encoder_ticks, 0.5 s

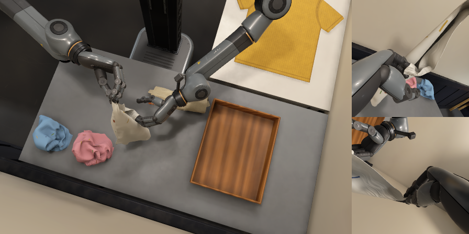R joints 60 47 -67 102 -35 1 21, 587 127 482, 86 50 -10, -50 87 0, 0, tips 14 43 124, 24 51 125, 6 51 126, -13 48 121. L joints 13 68 -48 106 21 12 113, 558 159 277, 9 -95 -31, -100 -9 0, 37, tips 17 -20 124, 26 -74 125, 6 -72 125, -15 -73 121. Torso joints 819. Base. Camera 721 349 1165, -19 -6 -98, -30 95 0
2736,2577,1284,3213,1654,2062,2291,0,14,43,124,24,51,125,6,51,126,-13,48,121,2200,2820,1500,3255,2283,2183,3334,37,17,-20,124,26,-74,125,6,-72,125,-15,-73,121,819,0,0,2048

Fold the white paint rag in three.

2735,2577,1284,3212,1653,2063,2290,0,20,72,111,22,34,118,6,40,120,-13,48,120,2200,2820,1500,3255,2283,2183,3334,36,17,-21,124,26,-73,125,6,-73,124,-15,-73,121,819,0,0,2048
